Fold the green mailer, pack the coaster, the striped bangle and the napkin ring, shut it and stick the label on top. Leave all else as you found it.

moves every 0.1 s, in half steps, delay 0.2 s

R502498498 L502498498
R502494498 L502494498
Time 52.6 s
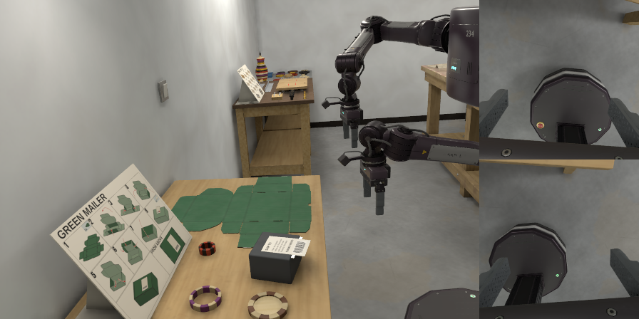C519 R591617607500600500501500600110e631521662 L585638518500600500501500600110e670603501

R502482498e498484498 L502484498e496484501
R504468499e498468498 L502468500e498466498
R503456497e498458498 L502456500e496458499
R503448497e500456498 L503448497e495458503
R502448498e500456498 L502448498e495458505
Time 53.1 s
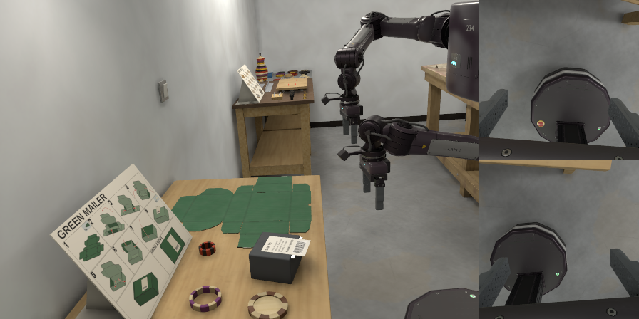C519 R591612607500600500501500600110e631517662 L585633518500600500501500600110e670599501

R502456500e498460498 L502458498e494458501
R502458500e498460498 L502460498e496458499
R502456498e497458497 L502458498e496458499
R502458498e495458497 L502458500e496460499
R503460497e497462497 L504460499e496460501
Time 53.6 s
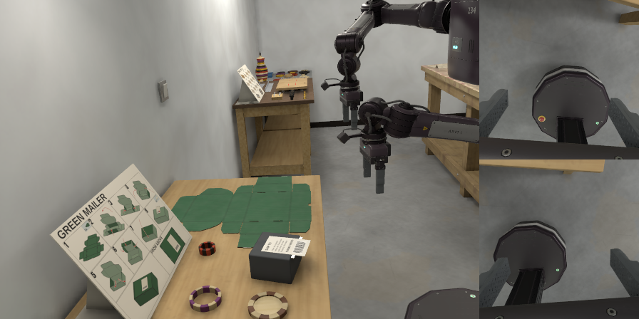C519 R591599607500600500501500600110e631505662 L585620518500600500501500600110e670587501

R503462497e498462498 L503462497e496460501
R504468499e495464497 L502470498e497460497
R502482500e495476495 L502484498e497472495
hold
hold
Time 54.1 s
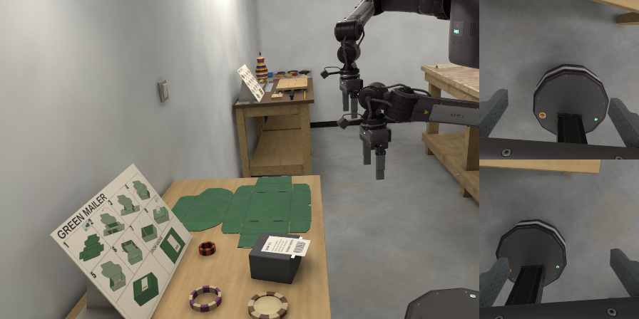C519 R591589607500600500501500600110e631494662 L585610518500600500501500600110e670576501

hold
hold
hold
B502500499
B508500497
B516499495
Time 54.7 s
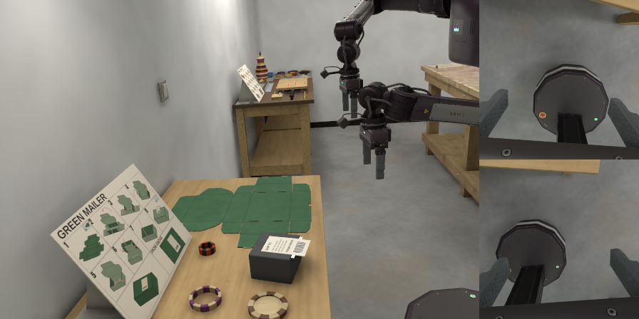C519 R591589607500600500501500600110e631493662 L585610518500600500501500600110e670575501

B523499493
B530498490
B536498488
R502498498 B541498487
B545498485
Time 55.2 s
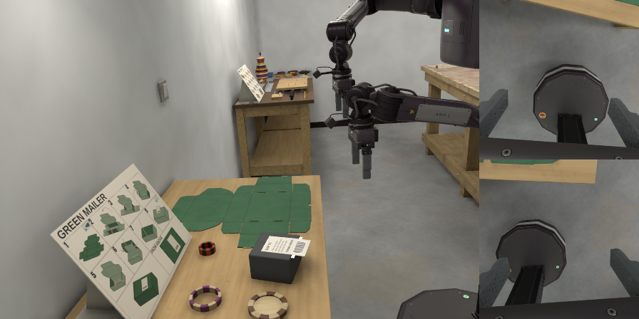C519 R583589609500600500503500600110e623493664 L574610521500600500503500600110e659575502

B547497484
B548497484
B548497485
B548498485
B545498485
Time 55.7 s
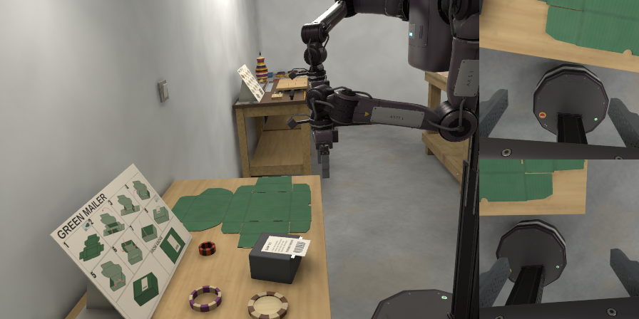C519 R562589617500600500509500600110e606493670 L548611529500600500509500600110e632575506

B541498486
B536498488
B530498490
B523499492
B516499495
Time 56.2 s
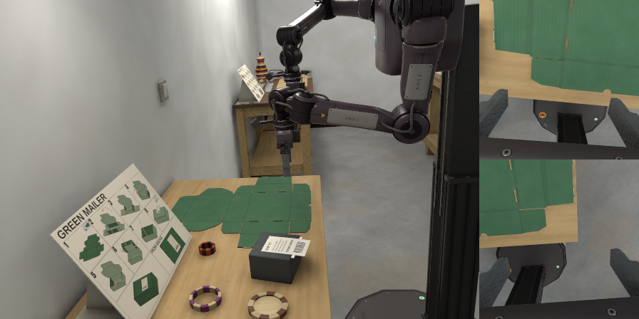C519 R541589626500600500514500599110e589493676 L523611539500600500514500599110e606575511

B509500497
hold
hold
hold
hold
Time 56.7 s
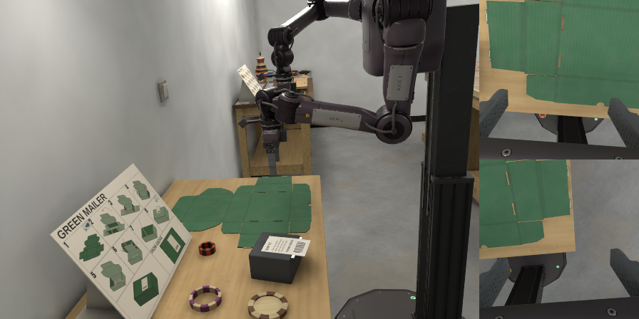C519 R535589629500600500516500599110e584493678 L516610543500600500516500599110e598575513

hold
R501526487500500500478 L490514508501500504500
R506556472498500502500 L484530520502500510500
R510574463499500504500 L477540527503500514500
R511582459499500504500 L472546533504500518500
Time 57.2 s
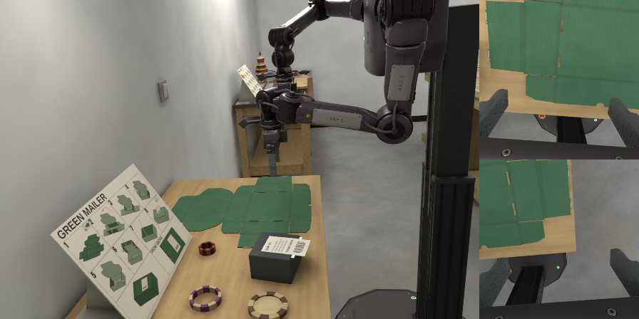C519 R536592628500600500516500599110e582494678 L515612543499600500516500599110e597575512

R513590456499500504500e460540476 L469550537504500520500
R513590456499500504500e461544472 L468552540504500520500
R511588457497500505500e474560475 L470552539504500518500
R510588459497500505500e482570475 L469552537504500518500
R512588461497500505500 L471550537504500518500
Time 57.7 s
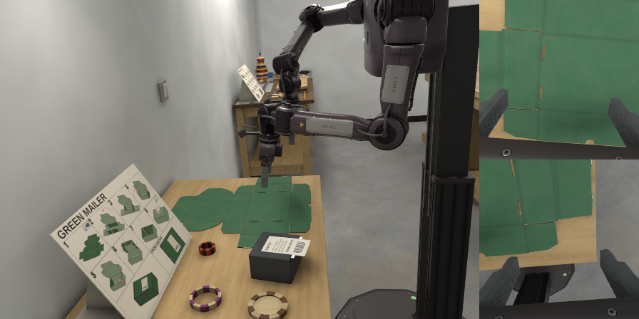C519 R538615618497600499516502599088e572505672 L507625553484599502516500599110e589576500

R512584461497500505500 L474544532504500518500
R509570465499500504500 L479534527503502514500
R507554474 L484526522504502511500
R505528485 L492514512
R503508495498500502500 L498504502500500502500
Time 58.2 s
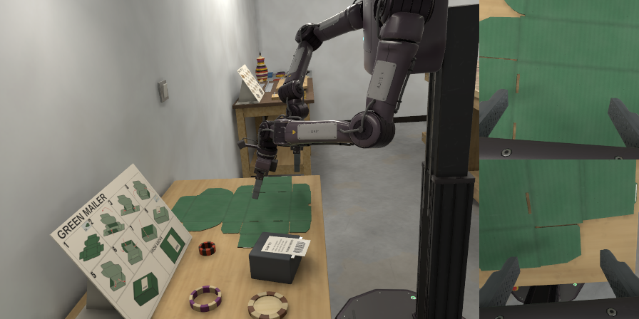C519 R541639607494600497516504599088e568522664 L499638563469595504516501599110e577572495

R502498500 L502498500
hold
hold
hold
R502498498 L501498496
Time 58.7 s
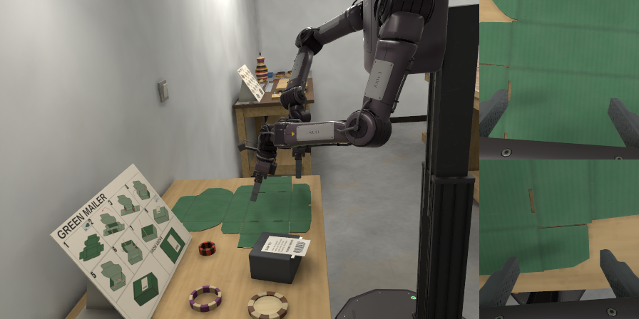C519 R541643606493600496516505599088e568525662 L498640565467594505516500599110e575572495

L503496495
R503498497
hold
R502498498
hold
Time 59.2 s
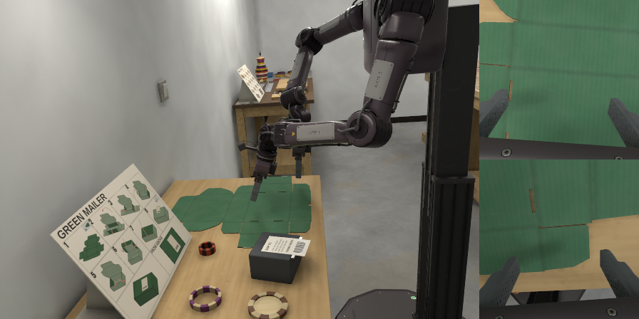C519 R541643605492600496516505599088e568525662 L498640564467594506516500599110e576572495

R502506500 L502508500
R502520500 L502526500
R502532502502498500500 L504542499
R504542501 L504554499500498502500
R504542501 L504552499
R502532500 L504538499
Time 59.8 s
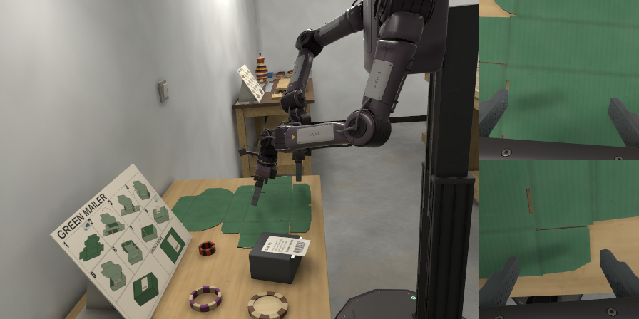C519 R541647606493600497515505599088e567528661 L498646564467594505516500599110e575572495

R501522496 L502524500
R502514498 L502514500
R502510500 L502510498
R502508500 L503508497
R502508498 L503508497
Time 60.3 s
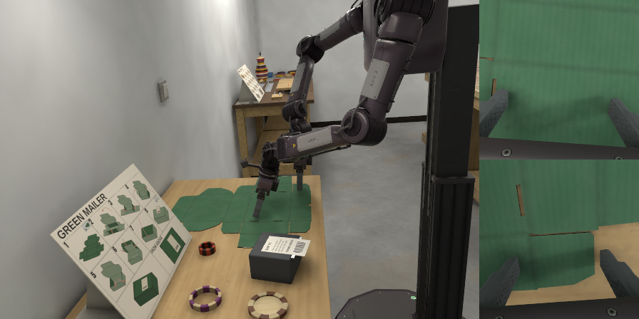C519 R541656606493600497515504599088e567533657 L498656564466594505515500599110e573571498

R502506498 L505510497
L507518496
R500500500 L509528494
L510532492
L510534492
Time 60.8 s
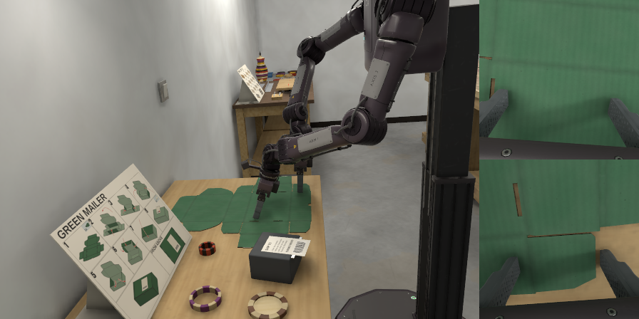C519 R542657606493600497515504599088e567534657 L498657564465594505515500599110e573571499

hold
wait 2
R498502498
R497502497
R496502491
R495502485
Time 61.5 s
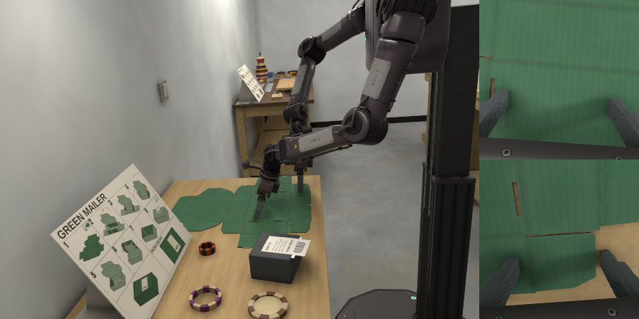C519 R542658606493600497515504599088e567534656 L498657564464593506515500599110e573571499

R495502478
R495500478
R496496480
R496490482
R496480482e495486503
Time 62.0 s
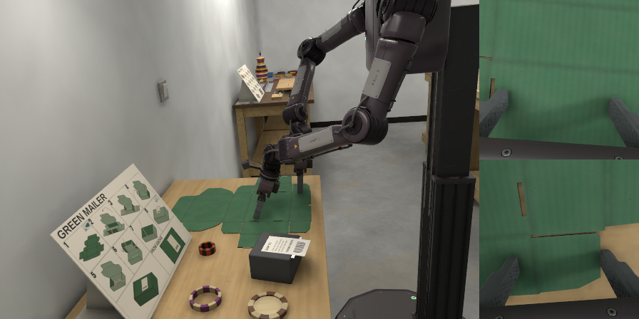C519 R541658604493600498515503599089e566535655 L498657564464593505515500599110e573571499

R495472478
R496468474
R496466470
R494466464
R493468460
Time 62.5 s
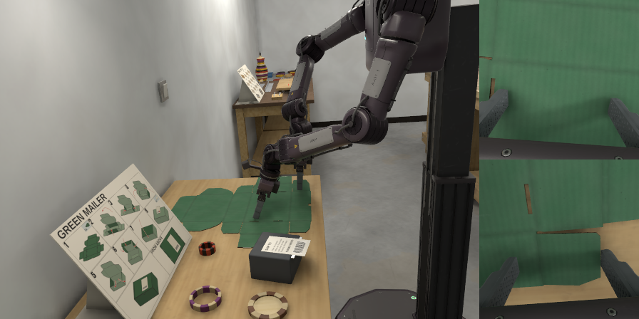C519 R541653604493600499515502599090e565532656 L498657564464593505515500599110e573571499

R493474457
R493480460
R497492486
R502508520e516490525
R505534542
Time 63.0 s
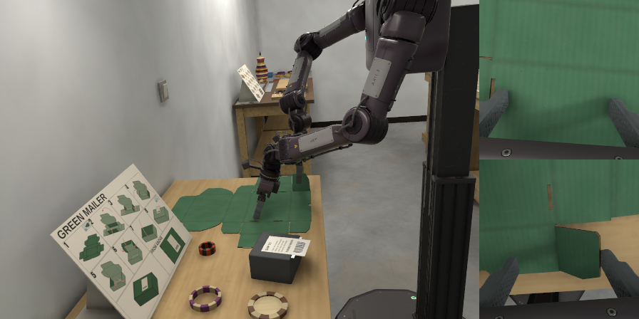C519 R540644598493600500515501599089e563530655 L498657564464593506515500599110e573571499

R506550548
R506554527
R501544504498500500500
R499524486494500501500
R498502480488498503500
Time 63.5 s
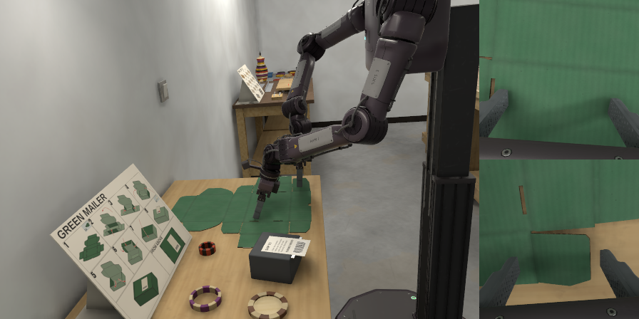C519 R541653606493600497515504599088e567532658 L498657564464593506515500599110e573571499

R496482482486498503500e506486517
R497468486488500503500e505478522
R495458478e499478513
R493456469500500498480
R492464465506500499500
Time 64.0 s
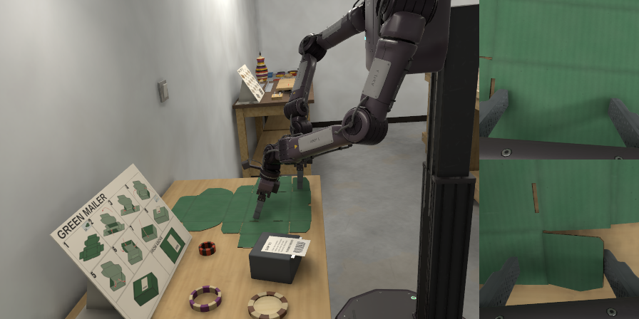C519 R541653602491599488514513598088e569531660 L498657564464593506515500599110e573571499

R492474465506500499465
R494486464498500500500
R494496464486498503462
R497504466478498503500
R495508468474498504488
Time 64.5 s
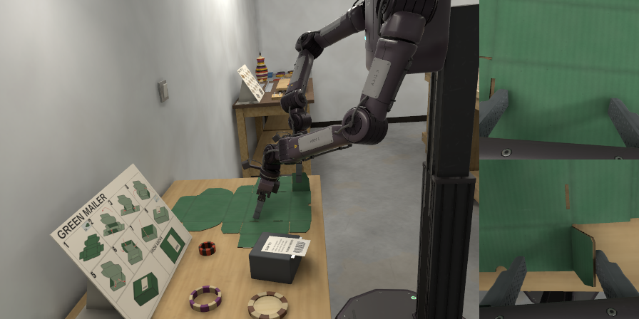C519 R539644594491599489514512598065e566529658 L498657564464593506515500599110e573571499

R495516468474498504500e514512507
R495522468474498504500
R496526472478498503500
R495530478484500501500
R497528484492500502500
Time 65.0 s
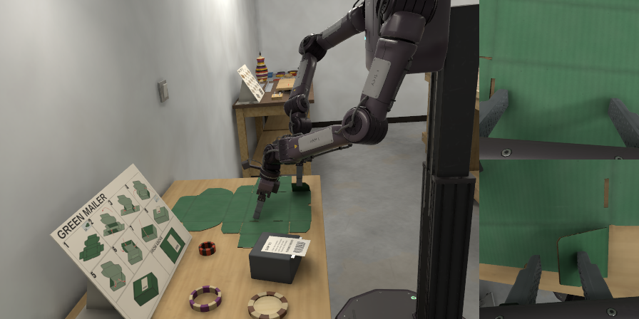C519 R539646585489594469512532594039e569533660 L498657564464593506515500599110e573571499

R498522490
R499514496
R500508498
hold
hold
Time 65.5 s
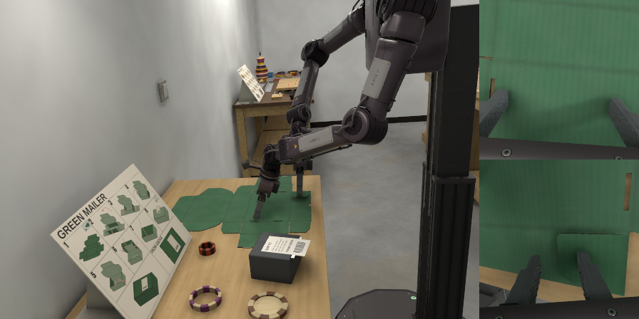C519 R538653581488591460511541590039e570537657 L498657564464593506515500599110e573571499

R496460511504502501500e498472519
R491418526511502502500e498444537
R476410540515502503500e498438537
R459424548517502504540e498446527
R437454559517502504540e492460512
